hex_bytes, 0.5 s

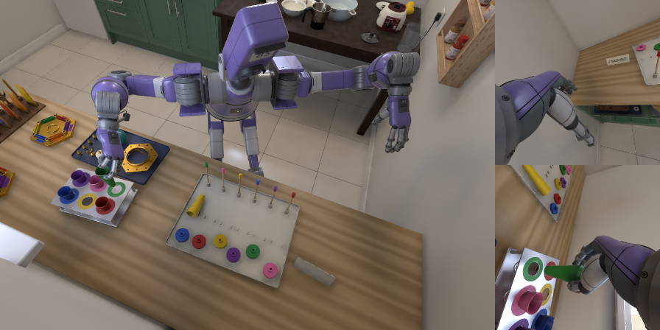R -433 751 471, -51 71 -48, 69 0 -73, 34, tips 15 22 124, 23 70 125, 6 72 125, -10 42 56. L 486 644 573, 0 100 0, -15 0 99, 96, tips 15 12 123, 21 -106 124, 4 -106 125, -13 -107 122. Base. Camera 944, 4 83 56, 100 -5 0

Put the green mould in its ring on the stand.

8777F68798117E4801CD1800800800800800800800800800800800800800800800800800800000800800800800800800800800800800800800800800800
